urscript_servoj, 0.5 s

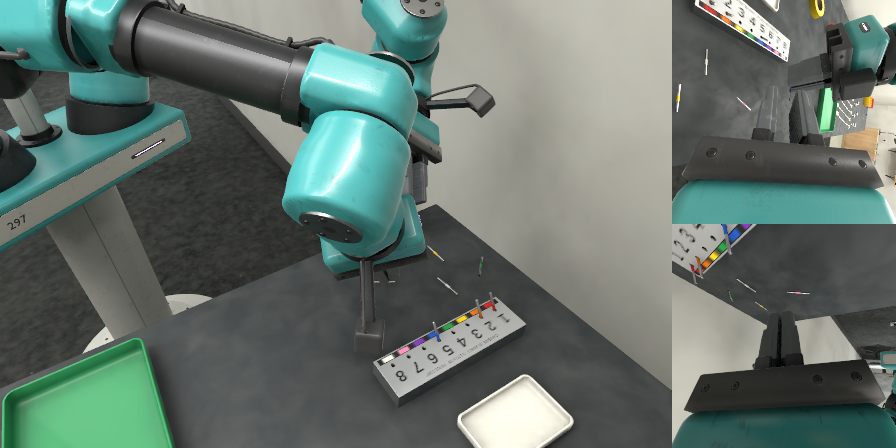R joints -13 70 40 9 72 62, 814 -24 97, -7 46 -88, -79 -57 -24, 2. L joints -5 53 72 54 35 -49, 794 58 136, 43 -73 -53, -34 -67 66, 17. Camera 995 -351 467, -46 62 -64, 83 56 -6
servoj([-0.2234, 1.2273, 0.7029, 0.1506, 1.2503, 1.0817]) # right
rq_move(250) # right
servoj([-0.0926, 0.9293, 1.2555, 0.9388, 0.6106, -0.8497]) # left
rq_move(209) # left

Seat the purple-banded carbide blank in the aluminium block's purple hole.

servoj([-0.2229, 1.1958, 0.7747, 0.2315, 1.1464, 1.2498]) # right
rq_move(255) # right
servoj([-0.0852, 0.9408, 1.2465, 1.0028, 0.6270, -0.8849]) # left
